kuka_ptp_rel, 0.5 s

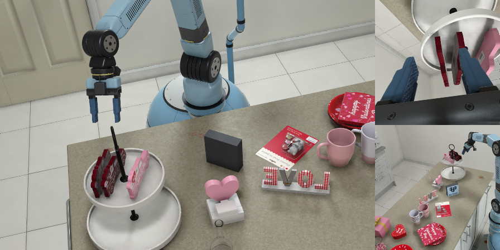R joints 39 7 -3 97 15 51 -31, 666 -391 314, 45 -14 -88, 30 95 0, 59. Camera 1947 -305 1321, -76 9 -65, 20 97 -10

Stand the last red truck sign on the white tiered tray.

PTP_REL {A1 0.37, A2 -1.73, A3 -0.30, A4 1.17, A5 0.22, A6 0.59, A7 -0.65}
GRIP(93.6)
